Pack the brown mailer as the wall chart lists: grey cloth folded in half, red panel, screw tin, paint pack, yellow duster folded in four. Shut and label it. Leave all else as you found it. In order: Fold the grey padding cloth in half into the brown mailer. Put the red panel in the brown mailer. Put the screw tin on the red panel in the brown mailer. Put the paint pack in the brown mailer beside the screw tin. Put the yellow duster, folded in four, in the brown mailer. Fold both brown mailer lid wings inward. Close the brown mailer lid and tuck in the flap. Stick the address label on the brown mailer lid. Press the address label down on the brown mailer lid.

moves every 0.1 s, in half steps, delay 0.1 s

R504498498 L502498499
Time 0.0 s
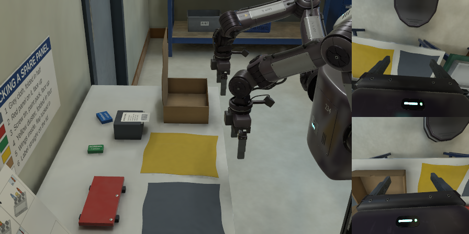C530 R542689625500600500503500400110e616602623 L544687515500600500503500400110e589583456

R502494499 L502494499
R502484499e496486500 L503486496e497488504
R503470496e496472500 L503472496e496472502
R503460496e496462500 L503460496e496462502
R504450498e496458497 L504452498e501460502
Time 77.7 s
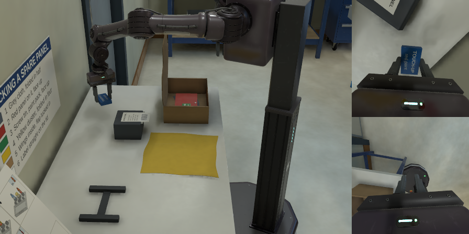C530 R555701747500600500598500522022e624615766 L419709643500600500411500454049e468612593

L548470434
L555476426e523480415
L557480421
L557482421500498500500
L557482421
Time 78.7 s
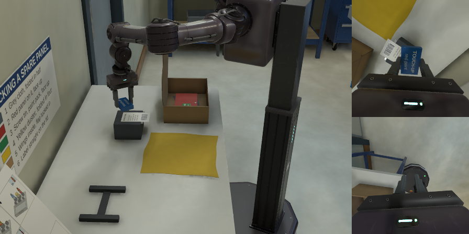C530 R555700746500600500598500522022e624615766 L447696602499600500412500453049e490610544

L515496484
L505498493
hold
hold
hold
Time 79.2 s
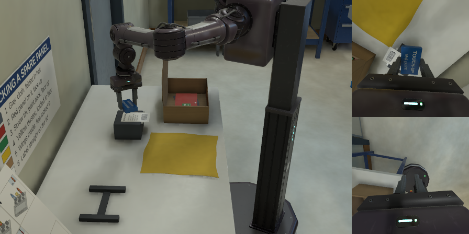C530 R555700746500600500598500522022e623615766 L449696599500600500412500453049e492610542

hold
hold
L503498501
hold
L503498501
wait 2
B499500501
B494497508
B485491522
B475483538
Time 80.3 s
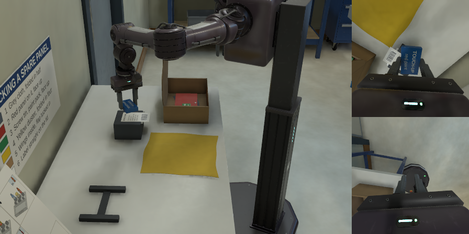C530 R555701746500600500597500523022e624615766 L450696598500600500412500452049e494610541

L511494499 B467477551
B460473561
B457471566
B456470568
B458471565
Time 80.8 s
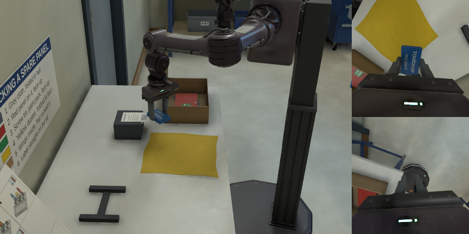C530 R557700741500600500591500542022e620616775 L485695576500600500424500436049e538610528

B463474559
B469479549
B477485536
B487492521
hold
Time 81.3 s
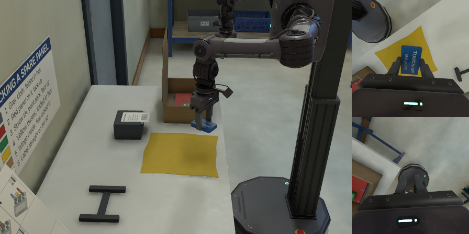C530 R560700738500600500580500560022e612615784 L524695560499600500439499421049e586610525

hold
hold
hold
hold
hold
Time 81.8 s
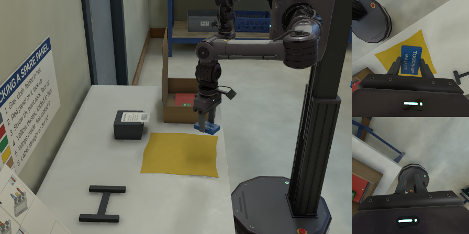C530 R558701737501600500580500561022e612615784 L523696559500600500439500420049e586610525

hold
hold
hold
hold
L499500530500510500500
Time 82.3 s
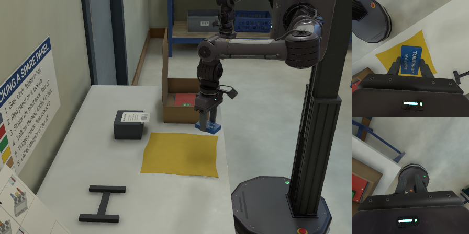C530 R559700737500600500580500561022e613615784 L524696560500600500439500420049e586610525

L497502562500522500500
L490502585500530500500
L487504597500536500500
L489506605500538500500e422482545
L489504605501538502500e422480554
